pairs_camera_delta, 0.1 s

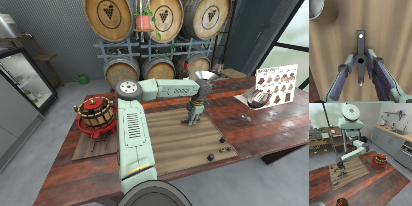R 238 110 677, 1 77 64, 20 63 -75, 30. Base. Head 0 40. Camera 554, 0 -77 -64

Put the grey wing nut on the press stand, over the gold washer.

position x=-1 y=-26 z=-22 rotation rx=+0.1 ry=+0.0 rz=-0.1 grip=-11 | base forward=+0 left=+0 turn_left=+0.0
